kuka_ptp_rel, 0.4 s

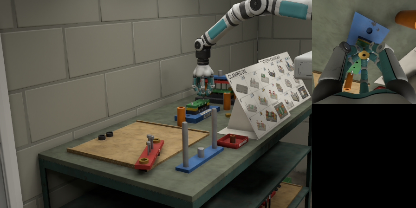R joints 15 71 52 0 56 -167, 745 -183 107, 0 0 -100, -88 47 0, 22, tips 0 -19 146, 18 -6 146, 12 15 146, -11 15 145, -18 -6 146. Torso joints 863. Base. Camera -247 1588 544, 58 -78 -23, -81 -58 -4

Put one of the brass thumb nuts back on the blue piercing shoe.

PTP_REL {A1 -0.08, A2 0.62, A3 0.28, A4 0.00, A5 -0.89, A6 0.08}
GRIP(6.5)
